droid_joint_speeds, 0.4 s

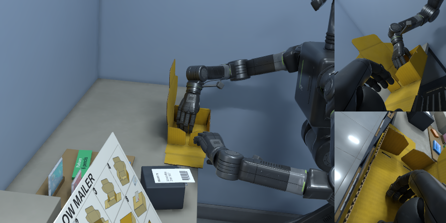R joints 64 33 -66 93 82 -66 -29, 479 -55 838, 0 -3 -100, 18 98 -3, 45, tips 15 16 125, 21 75 125, 4 77 125, -12 78 121, -27 80 109. L joints 11 56 -12 97 134 -60 -83, 419 237 884, 21 -65 -73, -22 70 -69, 47, tips 15 -16 124, 21 -77 125, 4 -78 125, -12 -78 122, -28 -80 110. Torso joints 262. Base. Camera 513 1469 1502, 4 -93 -37, -99 -8 8

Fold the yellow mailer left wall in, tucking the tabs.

[0.00, 0.00, 0.00, 0.00, 0.00, 0.00, 0.00, 0.46, 0.000, 0.000, 0.000, 0.002, 0.005, 0.000, 0.000, 0.000, 0.000, 0.000, 0.000, 0.000, 0.000, 0.000, 0.000, -0.03, -0.02, 0.03, -0.04, 0.02, -0.03, -0.06, 0.51, 0.000, 0.000, 0.000, 0.000, 0.000, 0.000, 0.000, 0.000, 0.000, 0.000, 0.000, 0.000, 0.000, 0.000, 0.000, 0.000, 0.000, 0.000, 0.000]
